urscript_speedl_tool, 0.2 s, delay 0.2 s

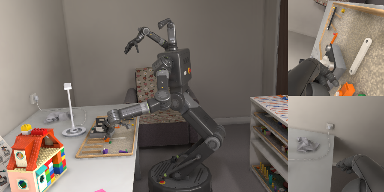R -122 217 2476, -12 91 -40, -96 0 29, 96, tips 15 -12 123, 21 106 124, 4 106 125, -13 107 122, -28 104 102. L -280 654 1644, -50 86 13, -6 11 -99, 14, tips 15 -26 125, 15 -67 125, 6 -43 74, -10 -40 66, -21 -39 60. Base. Camera 696, -2 24 97, 100 7 0

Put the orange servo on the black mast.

speedl(in_tool([0.000, 0.000, 0.000, 0.00, 0.00, 0.00]), a=5) # right
rq_move(0) # right
set_thumb([0.000, 0.000, 0.000]) # right
set_index([0.000, 0.000, 0.000]) # right
set_middle([0.000, 0.000, 0.000]) # right
set_ring([0.000, 0.000, 0.000]) # right
set_little([0.000, 0.000, 0.000]) # right
speedl(in_tool([0.004, 0.001, 0.014, 0.00, 0.00, 0.00]), a=5) # left
rq_move(219) # left
set_thumb([0.000, 0.000, 0.000]) # left
set_index([0.000, 0.000, 0.000]) # left
set_middle([0.000, 0.000, 0.000]) # left
set_ring([0.000, 0.000, 0.000]) # left
set_little([0.000, 0.000, 0.000]) # left
set_base([0.000, 0.000, 0.00])
